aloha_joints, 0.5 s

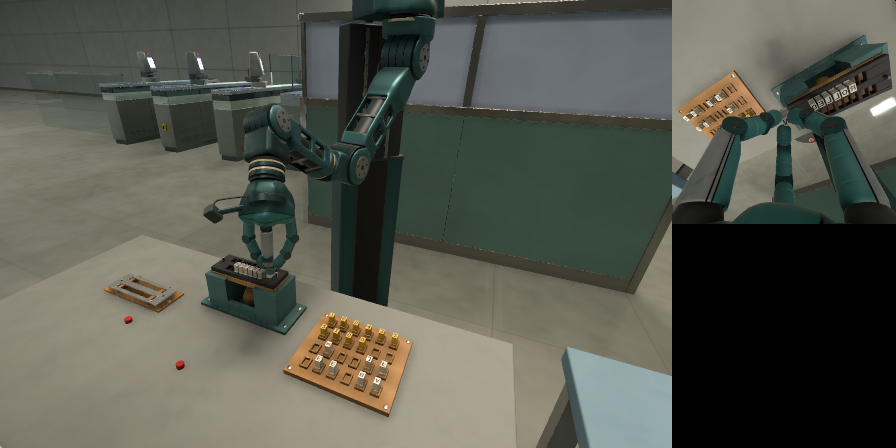R joints 57 41 82 25 -92 144, 414 -431 158, -2 -2 -100, -97 24 1, 9, tips 0 -12 153, 12 7 153, -11 6 152. Torso joints 723. Base. Camera 938 -493 486, -85 30 -43, 33 94 2
[0.988, 0.722, 1.433, 0.430, -1.599, 2.519, 0.06, 0.000, -0.012, 0.153, 0.012, 0.007, 0.153, -0.011, 0.006, 0.152, 0.723, 0.000, 0.000, 0.000]

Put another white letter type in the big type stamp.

[1.188, 0.761, 1.348, 0.543, -1.642, 2.360, 0.00, 0.000, -0.008, 0.150, 0.007, 0.004, 0.151, -0.008, 0.004, 0.150, 0.723, 0.000, 0.000, 0.000]
